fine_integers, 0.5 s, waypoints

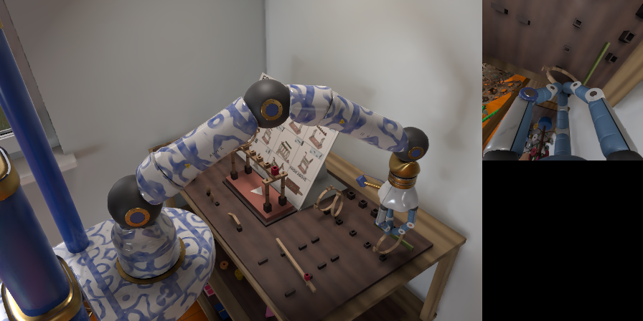R 573 -297 118, 0 0 -100, 97 -24 0, 2, tips 0 -9 146, 7 4 147, -9 5 146. Base. Camera -122 -633 833, 48 66 -57, 78 -62 -6
57253,-29686,11768,24681,19381,8,195,0,-869,14635,712,417,14668,-872,488,14635,0,0,0

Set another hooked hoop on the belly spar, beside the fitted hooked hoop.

57179,-29645,13495,24721,19415,-43,0,0,-370,14351,-97,-118,14219,-149,84,14186,5,9,0
